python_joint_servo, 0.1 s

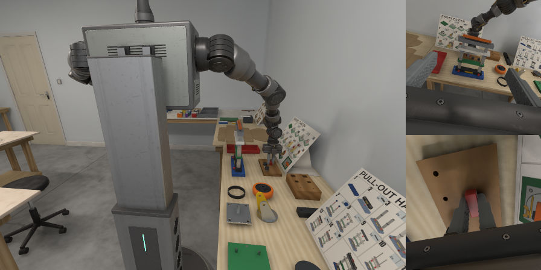R joints 58 46 -121 44 -33 17 -77, 453 -587 794, 0 0 -100, 2 -100 0, 15. L joints 82 47 -119 111 13 25 -113, 469 72 1182, 0 -99 -15, -100 0 0, 110. Torso joints 930. Base. Camera -643 -281 1353, 94 12 -33, 12 -99 -2
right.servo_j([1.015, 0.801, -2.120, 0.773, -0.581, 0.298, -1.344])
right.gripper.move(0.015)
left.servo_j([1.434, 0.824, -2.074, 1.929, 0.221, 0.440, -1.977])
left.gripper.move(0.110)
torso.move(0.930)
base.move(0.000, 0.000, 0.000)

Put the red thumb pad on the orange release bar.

right.servo_j([1.072, 0.856, -2.115, 0.881, -0.617, 0.248, -1.344])
right.gripper.move(0.000)
left.servo_j([1.434, 0.825, -2.075, 1.932, 0.221, 0.439, -1.978])
